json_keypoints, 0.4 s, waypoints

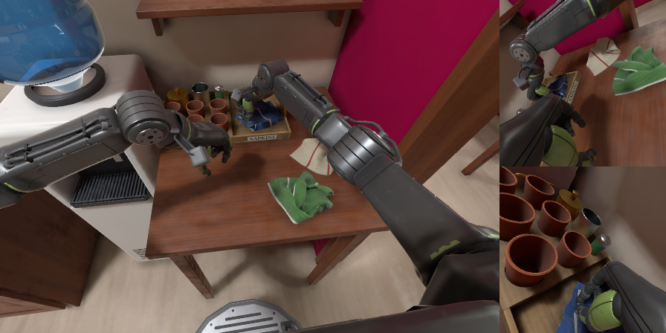R 697 -79 23, 0 -1 -100, 87 49 0, 0, tips 12 40 123, 17 52 124, 7 45 64, -10 41 57, -22 41 52. L 445 21 105, -1 0 -100, -64 77 1, 22, tips 15 -21 124, 15 -73 125, 6 -43 74, -10 -40 66, -21 -39 60. Base. Head -8 52. Camera 97 -10 536, 61 -9 -79, -14 -99 0
{"right": {"points": [697.5, -78.6, 143.0, 688.6, -84.2, 23.1, 706.1, -74.4, 23.0], "thumb": [11.8, 39.5, 123.0], "index": [16.7, 52.3, 124.0], "middle": [6.6, 44.6, 63.7], "ring": [-9.7, 40.9, 57.2], "little": [-21.6, 40.7, 52.2]}, "left": {"points": [445.7, 20.1, 225.1, 431.1, 36.9, 105.3, 457.9, 4.5, 104.9], "thumb": [14.8, -21.1, 124.0], "index": [15.4, -72.9, 125.4], "middle": [6.2, -43.2, 74.0], "ring": [-9.7, -40.5, 66.3], "little": [-21.4, -38.9, 59.5]}, "base": [0.0, 0.0, 0.000], "head": [-0.140, 0.908]}

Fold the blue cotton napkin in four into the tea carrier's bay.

{"right": {"points": [697.6, -79.5, 140.2, 688.4, -85.2, 20.3, 705.9, -75.5, 20.2], "thumb": [15.3, 39.1, 124.0], "index": [16.7, 53.6, 125.3], "middle": [6.6, 44.1, 69.6], "ring": [-9.9, 40.8, 61.4], "little": [-20.7, 39.7, 55.9]}, "left": {"points": [445.6, 20.7, 225.0, 431.2, 36.6, 105.1, 458.3, 4.4, 104.9], "thumb": [15.0, -21.1, 124.0], "index": [14.4, -72.4, 125.3], "ring": [-9.8, -40.7, 65.8], "little": [-20.7, -39.6, 58.6]}, "base": [0.0, -0.1, -0.001], "head": [-0.142, 0.907]}
